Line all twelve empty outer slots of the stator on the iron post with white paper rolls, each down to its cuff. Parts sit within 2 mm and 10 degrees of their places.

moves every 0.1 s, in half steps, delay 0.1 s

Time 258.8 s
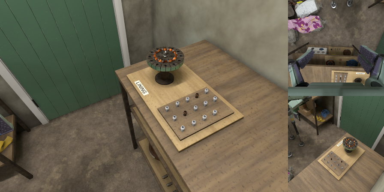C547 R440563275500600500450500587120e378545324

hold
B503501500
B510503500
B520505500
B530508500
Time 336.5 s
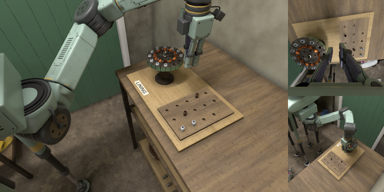C547 R531585360500600501529501404018e455559395

R506536398497518500500e543514486
R506544398499518501500e547518485
R506550404500520500500
R505556417499520499500
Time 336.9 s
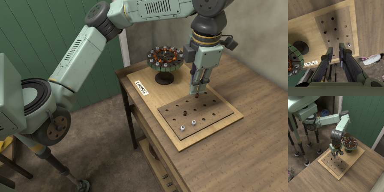C547 R532594339500600501515501401018e465561391

R505558431497520500500
R503554455499518501500
R503546475500518500500
R501534490499512499500
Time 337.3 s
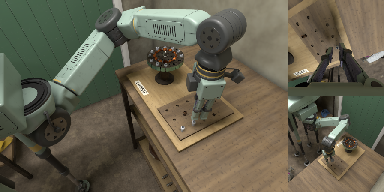C547 R533605328500600501501501400018e471566389

R500522497
R499512501
hold
R501502501
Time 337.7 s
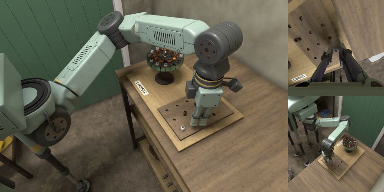C547 R533608328500600500500500400018e471568390

hold
hold
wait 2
R500510500
R499518499500500500490
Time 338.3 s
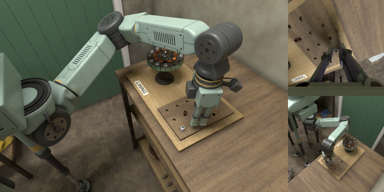C547 R533609328500600500500500400018e471568390

R499516499
R500506500
hold
hold
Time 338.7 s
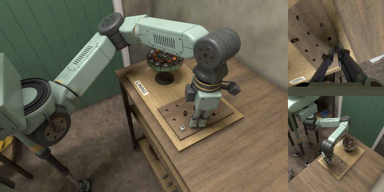C547 R533611328500600500500500400010e471569391

R500500500500500500497
hold
hold
R500488500
R500474503
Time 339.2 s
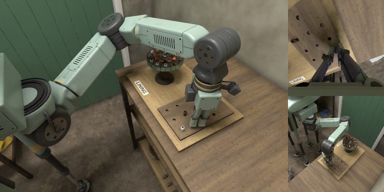C547 R533611328500600500500500400010e471569391

R499456510
R498444521
R494432542
R492428564
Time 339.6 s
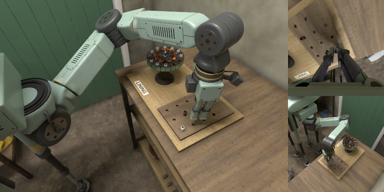C547 R533601331500600500499500400010e468564391

R491434576
R491440582e465490515
R489444589e467494515
R489452589e459478510
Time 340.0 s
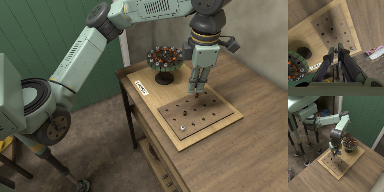C547 R531587348500600499500499400010e460561394

R489458592e450466507
R489464592e459476507
R489474592
R491490582
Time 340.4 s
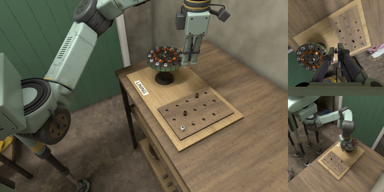C547 R528578368500600499500499400010e451557396

R494508559
R495522538
R498524518
R500520506
